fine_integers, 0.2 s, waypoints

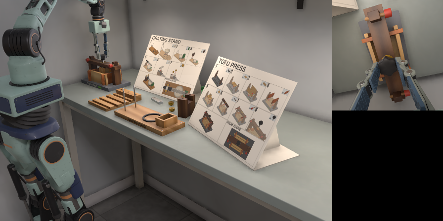R 638 229 175, 0 0 -100, -99 17 0, 39. Base. Camera -738 -1237 612, 74 56 -37, 59 -81 -5
63805,22863,17485,20230,-24012,16,3860,0,0,0

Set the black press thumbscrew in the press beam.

63822,22778,17485,20265,-23981,6,5180,-36,3,2
